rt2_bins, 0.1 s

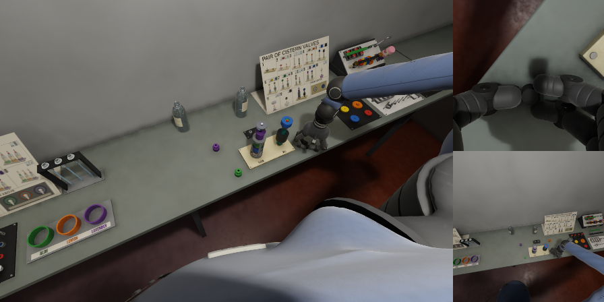R 540 -616 2, 0 0 -100, 75 67 0, 10, tips 0 -18 158, 15 14 160, -15 13 160. Base. Head -21 57. Camera 121 -36 891, 51 -19 -84, -36 -93 0

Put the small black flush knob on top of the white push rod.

0 128 128 128 128 128 128 244 128 128 128 128 128 128 128 128 128 128 128 128 128 128
